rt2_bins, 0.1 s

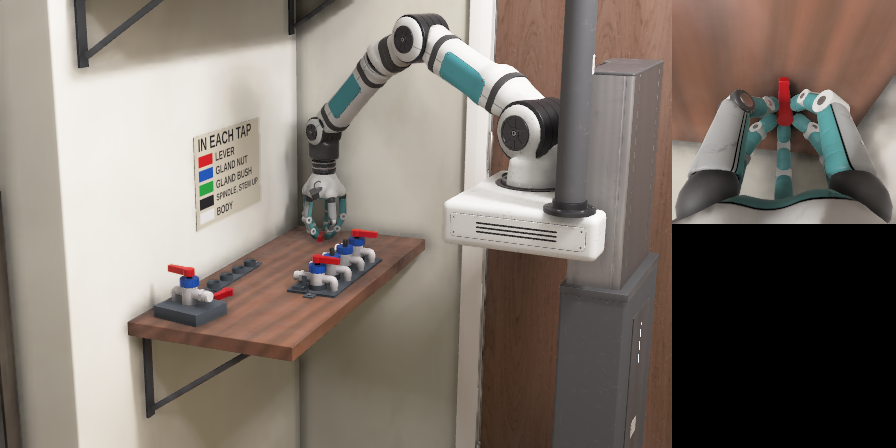R 659 -257 16, 0 0 -100, 78 -63 0, 23, tips 0 -22 146, 23 -7 147, 12 14 147, -11 15 146, -15 -5 147. Base. Camera -485 1873 666, 45 -86 -25, -89 -46 0

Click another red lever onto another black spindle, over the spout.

0 127 130 137 128 128 135 246 128 128 128 129 128 128 128 129 129 127 130 128 128 128 128 128 128 128
